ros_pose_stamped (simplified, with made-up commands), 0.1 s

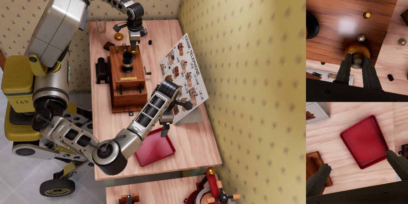R 460 -221 922, 0 0 -100, 0 -100 0, 110. L 403 229 891, 0 0 -100, 3 100 0, 21. Base. Camera 253 -725 1844, 17 54 -83, 98 -16 10
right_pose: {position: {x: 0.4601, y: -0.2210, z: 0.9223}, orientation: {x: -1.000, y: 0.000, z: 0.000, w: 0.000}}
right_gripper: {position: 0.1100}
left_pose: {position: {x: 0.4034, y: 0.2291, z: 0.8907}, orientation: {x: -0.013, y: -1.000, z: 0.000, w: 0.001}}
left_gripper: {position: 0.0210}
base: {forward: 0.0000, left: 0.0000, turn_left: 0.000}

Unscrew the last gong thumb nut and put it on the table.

right_pose: {position: {x: 0.4602, y: -0.2211, z: 0.9218}, orientation: {x: -1.000, y: 0.000, z: 0.000, w: 0.000}}
left_pose: {position: {x: 0.4035, y: 0.2294, z: 0.8905}, orientation: {x: 0.229, y: -0.973, z: 0.000, w: 0.001}}
left_gripper: {position: 0.0004}
